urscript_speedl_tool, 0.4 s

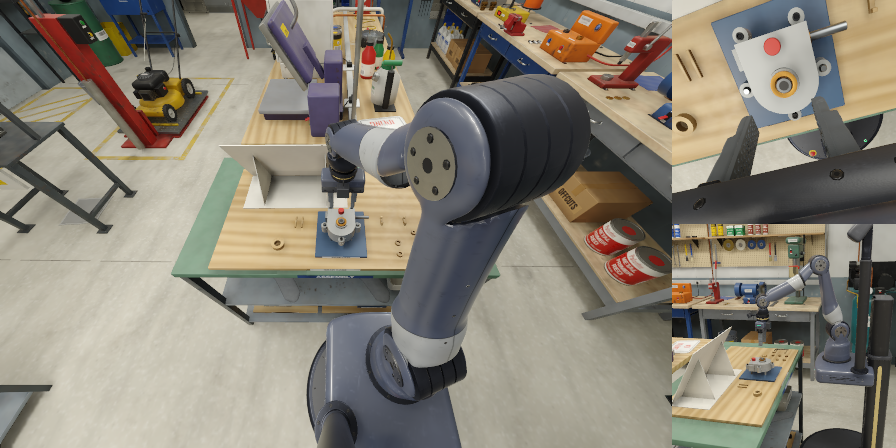R 19 506 441, 0 100 6, 100 0 -1, 51. Base. Head 0 54. Camera 714, 0 81 58, 100 0 0

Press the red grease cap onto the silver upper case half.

speedl(in_tool([-0.074, 0.002, -0.040, 0.00, -0.12, 0.00]), a=5)
rq_move(117)
set_base([0.000, 0.000, 0.000])
set_head([0.00, 0.00])
